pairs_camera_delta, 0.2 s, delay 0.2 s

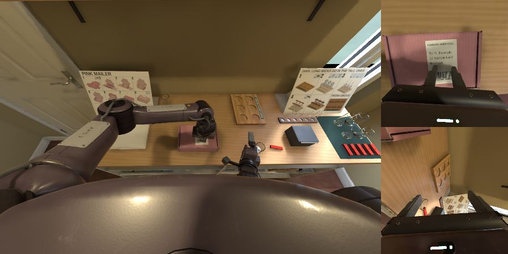R 272 82 609, 33 -54 77, 1 -82 -58, 110. L 69 54 732, 3 27 96, 99 11 -7, 32. Base. Head 0 60. Camera 762, 0 -49 -87

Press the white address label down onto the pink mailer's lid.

R: position x=+0 y=+2 z=-2 | L: position x=-1 y=+25 z=+4 rotation rx=+0.0 ry=+0.0 rz=+0.0 | base forward=+0 left=+0 turn_left=+0.0 | head pan=+0.1 tilt=-0.1
